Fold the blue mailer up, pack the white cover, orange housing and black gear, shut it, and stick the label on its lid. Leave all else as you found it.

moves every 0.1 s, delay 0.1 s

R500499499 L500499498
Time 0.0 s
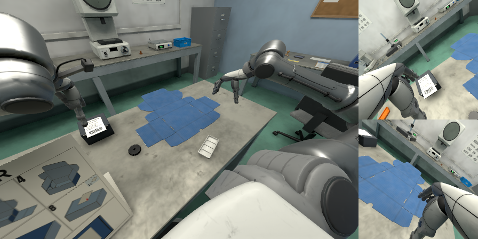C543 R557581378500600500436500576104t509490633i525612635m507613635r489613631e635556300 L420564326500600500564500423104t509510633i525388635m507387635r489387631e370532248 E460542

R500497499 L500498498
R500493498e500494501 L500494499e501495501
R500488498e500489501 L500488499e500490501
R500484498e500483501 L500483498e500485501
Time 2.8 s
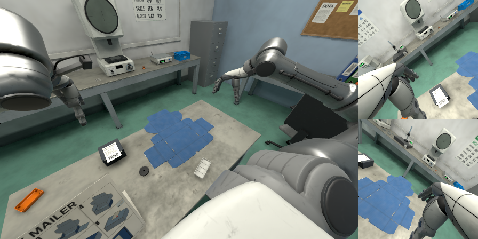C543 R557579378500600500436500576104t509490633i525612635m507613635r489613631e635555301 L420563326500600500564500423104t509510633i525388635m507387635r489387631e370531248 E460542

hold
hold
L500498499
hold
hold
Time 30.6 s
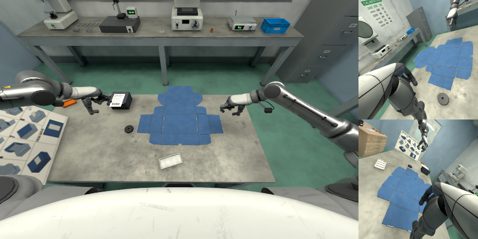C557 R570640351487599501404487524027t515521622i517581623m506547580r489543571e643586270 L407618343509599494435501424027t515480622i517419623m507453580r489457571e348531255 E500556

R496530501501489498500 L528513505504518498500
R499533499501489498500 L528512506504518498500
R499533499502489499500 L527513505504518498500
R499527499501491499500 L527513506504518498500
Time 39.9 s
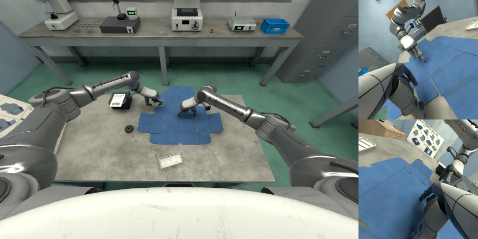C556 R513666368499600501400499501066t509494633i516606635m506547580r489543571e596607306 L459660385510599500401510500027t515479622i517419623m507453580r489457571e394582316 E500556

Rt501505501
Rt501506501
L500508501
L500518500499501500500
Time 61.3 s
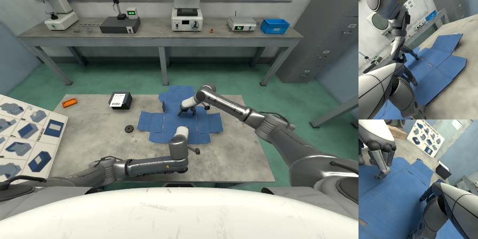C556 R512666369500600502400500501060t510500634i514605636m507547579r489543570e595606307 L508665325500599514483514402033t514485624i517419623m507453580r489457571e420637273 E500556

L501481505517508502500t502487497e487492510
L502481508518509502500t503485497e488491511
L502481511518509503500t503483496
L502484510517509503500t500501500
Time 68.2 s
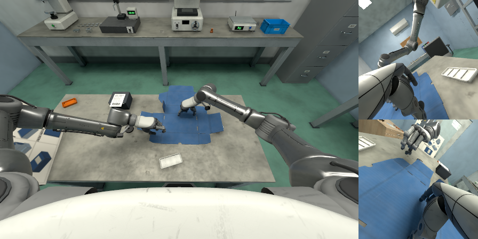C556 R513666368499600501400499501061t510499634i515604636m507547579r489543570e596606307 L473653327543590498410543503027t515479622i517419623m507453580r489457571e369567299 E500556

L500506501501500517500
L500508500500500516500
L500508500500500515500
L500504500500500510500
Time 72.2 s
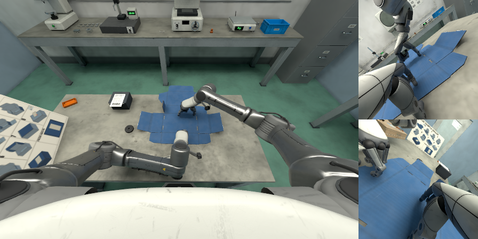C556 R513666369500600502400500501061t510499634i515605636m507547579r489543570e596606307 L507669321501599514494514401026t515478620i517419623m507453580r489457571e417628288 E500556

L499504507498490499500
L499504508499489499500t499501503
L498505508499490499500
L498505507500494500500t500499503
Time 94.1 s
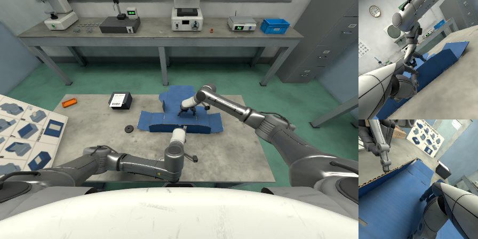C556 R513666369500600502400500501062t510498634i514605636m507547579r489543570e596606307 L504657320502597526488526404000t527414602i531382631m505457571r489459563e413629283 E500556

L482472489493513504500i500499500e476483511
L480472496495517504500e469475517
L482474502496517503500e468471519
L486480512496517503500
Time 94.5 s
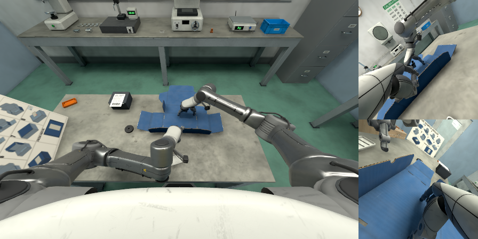C556 R513666369500600502400500501062t510498634i514605636m507547579r489543570e596606307 L497646315501599516469516406000t527414602i531381631m505457571r489459563e405624287 E500556

L489487522496518503500
L492492531496518502500
L495494537497518501500
L496494541497518501500e478455522
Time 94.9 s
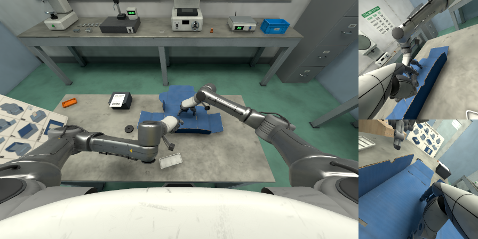C556 R513666368500600502400500501062t510498634i514605636m507547579r489543570e596606307 L493641325500599510444509417000t527414602i531381631m505457571r489459563e392608296 E500556

L496494541497517501500e483454522
L497494541497517501500
L497495538497516500500
L498496525499510500500
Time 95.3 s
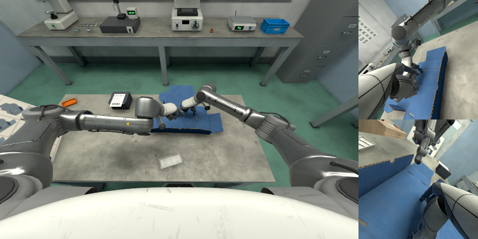C556 R513666368500600502400500501062t510498634i514605636m507547579r489543570e596606307 L491639341500600506425503434000t527414602i531381631m505457571r489459563e385589305 E500556

hold
hold
L500501500500500499500
hold
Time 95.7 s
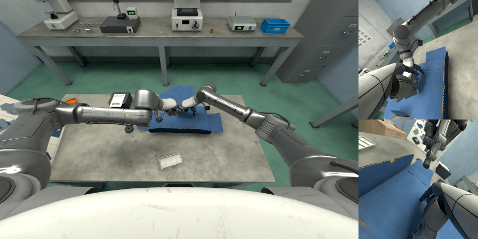C556 R513666368500600502400500501062t510498634i514605636m507547579r489543570e596606306 L491638345500600505421503439000t527414602i531381631m505457571r489459563e384583308 E500556

hold
L501500501
Lt498507508i498501501
Lt493528524i493503502m501499502r500500501
Lt486568534i490505503m501499504r500499504
Lt485579525i489506502m501497507r500498507
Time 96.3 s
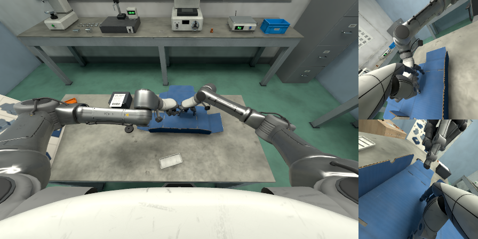C556 R513666368500600502400500501062t510498634i514605636m507547579r489543570e596606306 L491638346501600505421504439000t525422611i528382632m506457570r489459564e384584308 E500556

Lt488567507i492504501m501499506r500498506
Lt494538496m500498505r500498504
Lm500498504r500499502
hold
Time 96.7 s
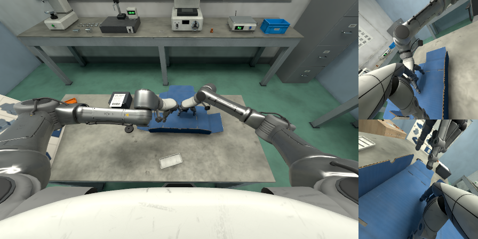C556 R513666368500600502400500501062t510498634i514605636m507547579r489543570e596606306 L491638346501600505421504439067t510504635i517387634m507455578r489457570e384584308 E500556

hold
hold
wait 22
R505505496t500510501i503487501m500500499r500500499 L498506506498508501500t501494501i500508502
R507494497t501528501i504470501m500500497r500501497 L496512511497516501500t501493501
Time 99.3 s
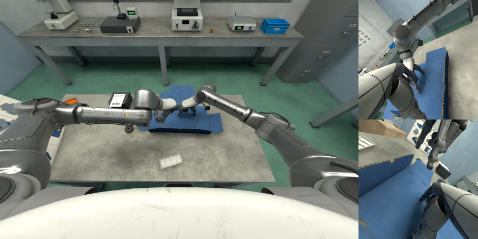C556 R513666368500600502400500501062t510498634i514605636m507547579r489543570e596606306 L491638346501600505421504439074t509510633i516387634m507453581r489456571e384584308 E500556

R512485501499501500500t502545496i505452496r500500497 L495514514497519501500t501494501i500507501
R518480504500502500500t503544491i504456490m500500497r500500497 L496515512497518501500t500496501i500504501m500500499
R520479504500502500500t502533487i504469486m500500497r500500497 L496520509498514500500t500482502i501518502m500500497r500500498
R522481506500502501500t495471501i497532502m500500505r500500504 L497527506499509500500t500499499i500500499m500501500r499500500
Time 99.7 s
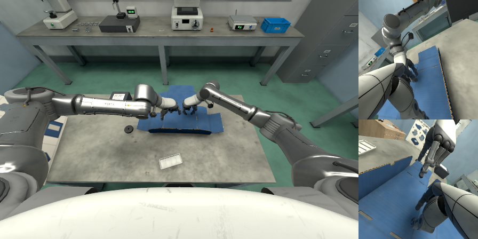C557 R517661368500600500400500502000t517538632i519561632m507547576r489544567e601604305 L489644350499600501408500461062t510503634i516396636m507453581r489456571e385574311 E500556

R530487511500501503500t495468500i497534502 L498532502t499490501i500510501m500501499r500500499e510509504
R539492516500500506500t496474496i496527497m500500505 L499534500500501500500t499509498i500490498m500500501r500500501e509517500
R544495519500500508500t501496490i499501490 L500532500
R543498519500500507500t501507494i500494496 L501529498i500491498
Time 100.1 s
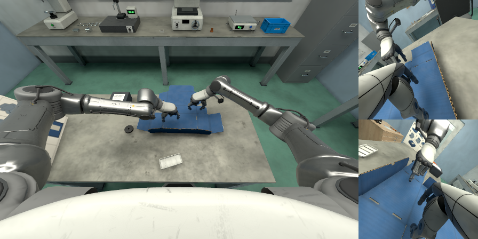C557 R530655373495600501400495504035t513516630i517587631m507547580r489544571e608600303 L488658352499600499405499469050t511495635i516405637m507453579r489456571e388577312 E500556

R536509517t501517498i502483497m500500497r500500498 L500521498m500500501
R527519515t500497502i500500499m499500500r500500501 L499515498
R514515509t500496498i500502497m500500501r500500501 L498513499
R504506503t499494498 L498516499
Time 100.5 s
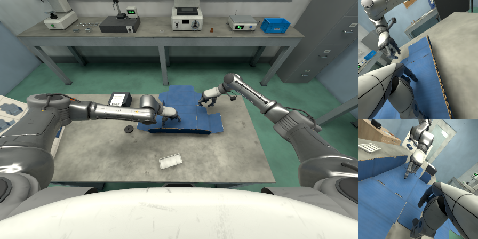C557 R545659381488599501401488504018t515526624i518574625m507547579r489544570e609598304 L488666352501600500405501469061t510502634i517397635m507453580r489456571e389583311 E500556

R500502501500500499500 L498517499t500499500
L497517499
hold
Lt500497501i499497500
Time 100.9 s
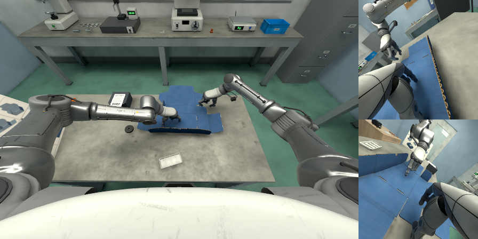C556 R546660383489599501401489504028t515520622i517581623m507547580r489544572e608599306 L489666353501600501405502469062t510504633i516398635m507453580r489456571e390584312 E500556

Li499496500
Lt500496501
R500501502
R500501503 Lt501496501i500495499
Li500494499
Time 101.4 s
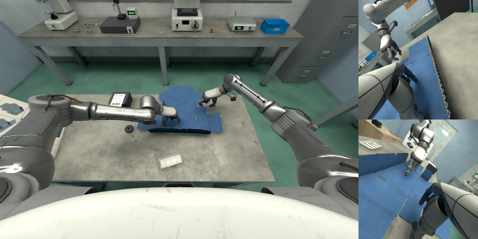C556 R547660383489599501401489504028t515520622i517581623m507547580r489544572e607599306 L489666353502600501405502469062t510503633i516398636m507453580r489456571e390584312 E500556

Lt501495501
hold
Li500494499
R500506501 Li499493499
R499516501 Lt501495501
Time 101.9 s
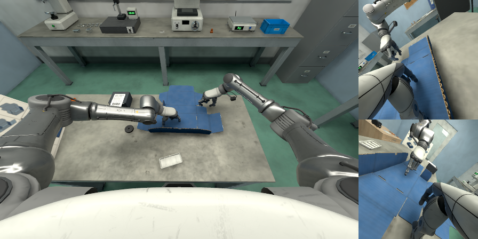C556 R547661384489599501401489504028t515520622i517581623m507547580r489544572e607599306 L489666353501600501405502469061t510503634i517398636m507453580r489456571e390584312 E500556

R498522500499500500500 Li499494499
R498520500 Lt500489501i500509501m500500498r500500499
R496514500 Lt501476501i502524502m500500496r500500497
R492506501 Lt502462499i503539500
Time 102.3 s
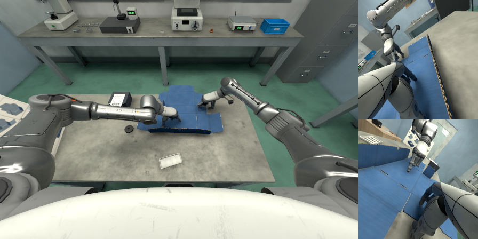C556 R546669383489599500401489504027t515520622i517581623m507547580r489544572e603601306 L489666353500600501405500469065t510504633i515392635m507453579r489456571e390584312 E500556

R489503500 Lt502459499i503541500m500500497r500500497
R488503500 Lt502465499i502535500m500500497r500500497
R490502500t500501501 Lt501472500i502526501m500500497r500500497
Lt501478501i502519501m500500497r500500497
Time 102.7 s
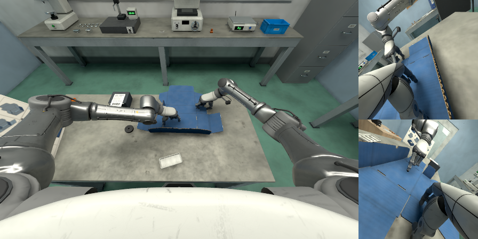C556 R542669384490600500401490504031t514517622i517581623m507547580r489544572e602602307 L489666354501600501405502469058t510501634i515400636m507453575r489456567e390584312 E500556

R496502501t501506500 Lt500484501i501512501m500500497r500499497
R497500501t501508500 Lt500488501i501507501m500500497r500499497
R497499501t501509500 Lt500491501i501504501m500500497r500499497
R497497501t502510500 Lt500493501i501501501m500499497r500499498
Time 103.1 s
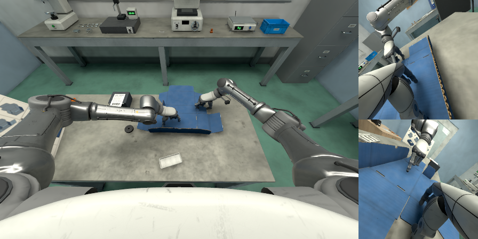C556 R541668384490600500401490504032t514515623i517581623m507547580r489544572e601602307 L488666353502600501405502469059t510502634i515401636m507453571r489455563e390584312 E500556

R497495501500499502500t502511499 Lt500494501i501500500m500499499
R498493501500499506500t502512499 Lt500494501m500500501r500500501
R498490501500500510500t502513498 Lt500490501i501504500m500500502r500500502
R497488500501500512500t502514498 Lt500490501m501500500r500500501
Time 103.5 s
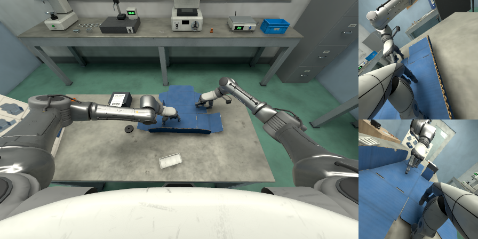C556 R541666384485599500401485504032t514516623i517581623m507547580r489544572e602602307 L488666353501600501405502469060t510502634i515401636m507452570r489455562e389584312 E500556

R496487500501499514500t503515498 Lt500491501i501503501m500499499r500499499
R495486500500499516500t503515497 Lt500493501i501501501r500500499
R493485501500500517500t503516497 Lt500494500i501500500m500500502r500500501
R490486500500500518500t503516497 Li501499500m500501503r500501503
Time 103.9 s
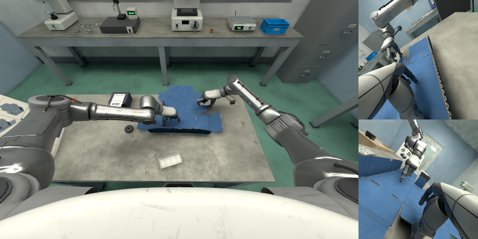C556 R541660384465594502406465504031t514517622i517581623m507547580r489544572e603604305 L488666353502600501405502469060t510502634i515401636m507451570r489454562e389584312 E500556

R487488500500499517500t503516498e493505501 Lt500495501m500501504r500501503
R483490500500499515500e490505502 Lt500495501i501498500m500501503r500501503
R480494500e491505502 Lt500496501m500500503
R478498499499500497500t500504502 Li501497500r500501502
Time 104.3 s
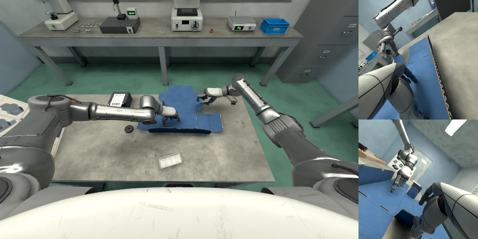C556 R537653385447585503415447503019t516529619i517581623m507547580r489544572e602605304 L488666353502600501405502469060t510503634i515401636m507453574r489455565e389584312 E500556

R484496501500500487500t500499502 Lm500500502r500500502
R491500500500500483500t499496502 Lm500500502r500500502
R497504500499500483500t499494501 Lt500498500r500500502
R500506501499500483500t499494501 Li501498500m500500502
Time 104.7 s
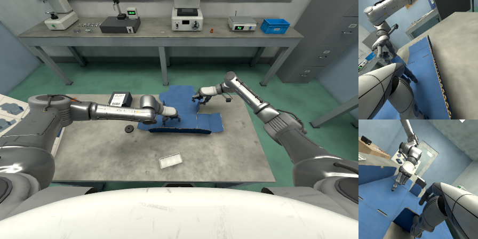C556 R531653384463593501407463503018t516530622i517581623m507547580r489544572e602603306 L489666353501600501405501469059t510501634i515400636m507453577r489456568e390584312 E500556

R501507501500500483500t499494501
R501508500500500484500t499495500
R500506499500500487500t499496500
R500503499500500493500t499497500 Lr500500501
